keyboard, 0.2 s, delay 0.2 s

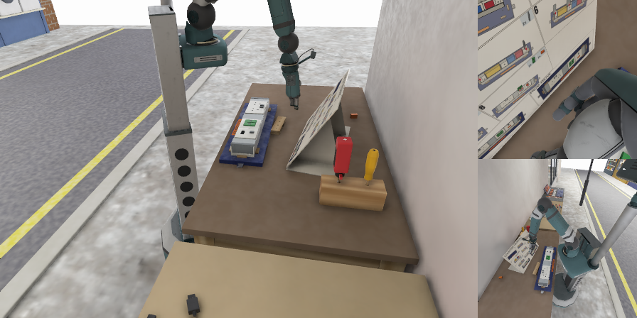R 222 508 1212, 28 81 52, -18 58 -80, 29, tips 15 16 125, 15 77 126, 6 43 74. Base. Camera 688, -2 54 84, 100 3 0

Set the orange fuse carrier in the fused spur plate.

> x1 B 20 1 4.7
